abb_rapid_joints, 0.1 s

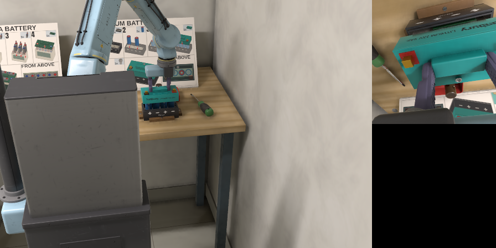R joints 18 41 -25 110 18 41 106, 453 -286 118, 1 0 -100, -2 100 0, 55. Torso joints 559. Camera -1031 -73 835, 85 -16 -50, -18 -98 1
MoveAbsJ [18.1,40.8,-25.0,109.7,18.3,41.3,106.4], vmax, fine, tool0;
g_MoveTo 54.8;
Set_torso [558.6];

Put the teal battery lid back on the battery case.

MoveAbsJ [19.1,42.9,-23.7,110.1,20.8,38.4,105.6], vmax, fine, tool0;
g_MoveTo 39.6;
